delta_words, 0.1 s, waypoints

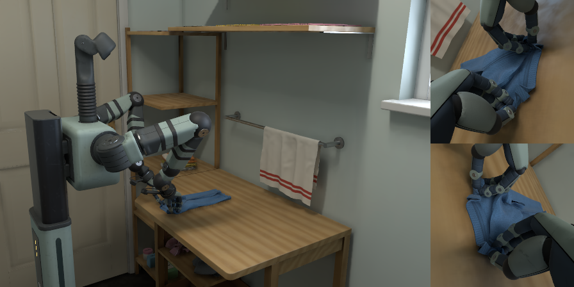R -168 714 1619, 4 100 7, 33 -8 94, 0, tips 14 36 101, 17 49 104, 4 49 104, -11 47 102. L -226 713 1710, 8 100 0, -99 8 6, 0, tips 15 -37 101, 18 -49 104, 3 -50 104, -11 -47 102. Base. Camera 726, 0 25 97, 100 -1 0

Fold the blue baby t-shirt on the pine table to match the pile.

R right 1 down 3 away 1 tipaway 0 close 1t501513495i500489497m500493498r500497500 L down 3 tipaway 0t500488495i499510496m500506498r500501500 B500500500
